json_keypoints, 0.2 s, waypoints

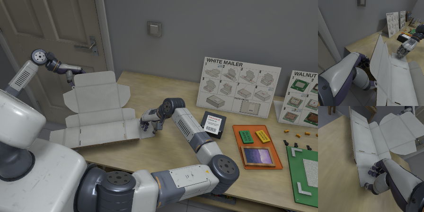R 514 -183 17, 1 0 -100, 19 98 0, 30, tips 16 24 124, 21 68 125, 4 69 125, -12 70 121, -27 72 109. L 588 166 142, -40 -54 -74, -84 53 6, 53, tips 14 -14 125, 21 -82 125, 4 -83 125, -13 -85 122, -27 -83 111. Base. Camera -140 -375 894, 67 15 -72, 24 -97 2
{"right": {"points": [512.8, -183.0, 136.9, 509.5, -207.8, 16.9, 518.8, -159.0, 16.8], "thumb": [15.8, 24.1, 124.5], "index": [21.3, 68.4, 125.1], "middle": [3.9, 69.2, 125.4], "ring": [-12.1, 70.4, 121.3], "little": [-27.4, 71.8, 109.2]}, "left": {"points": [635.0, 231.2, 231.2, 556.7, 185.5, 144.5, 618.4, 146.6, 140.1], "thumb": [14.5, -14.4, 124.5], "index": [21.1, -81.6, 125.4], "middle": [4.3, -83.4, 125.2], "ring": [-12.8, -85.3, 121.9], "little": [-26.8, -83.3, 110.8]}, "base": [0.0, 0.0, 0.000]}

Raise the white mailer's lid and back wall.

{"right": {"points": [512.7, -181.6, 127.2, 510.1, -199.4, 7.3, 516.8, -164.8, 7.2], "thumb": [19.3, 33.7, 122.6], "index": [21.1, 70.7, 125.9], "middle": [3.7, 69.8, 125.5], "little": [-27.4, 71.5, 109.2]}, "left": {"points": [678.4, 241.2, 210.7, 605.4, 169.9, 137.2, 676.3, 147.1, 127.4], "thumb": [15.6, -15.3, 124.0], "index": [21.1, -80.9, 125.3], "middle": [4.3, -83.0, 125.2], "ring": [-12.8, -83.3, 121.9], "little": [-27.8, -85.2, 108.8]}}
